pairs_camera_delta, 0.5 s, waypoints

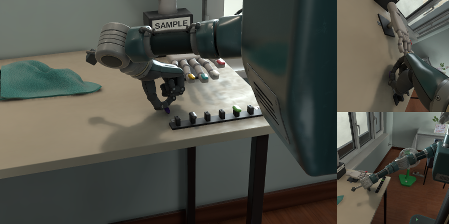R 2 -9 1159, 30 88 37, 58 -47 66, 0, tips 18 40 106, 19 53 107, 7 44 63, -10 42 56, -22 42 51. Base. Camera 534, -2 -89 -46

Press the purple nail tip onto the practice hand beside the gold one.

position x=+0 y=+3 z=+1 rotation rx=-0.1 ry=+0.6 rz=+0.2 thumb thumb_x=+1 thumb_y=+4 thumb_z=-1 index index_x=+1 index_y=-4 index_z=-2 middle middle_x=+0 middle_y=+0 middle_z=+0 ring ring_x=+0 ring_y=-1 ring_z=+1 little little_x=+0 little_y=+0 little_z=+0 | base forward=+0 left=+0 turn_left=+0.0
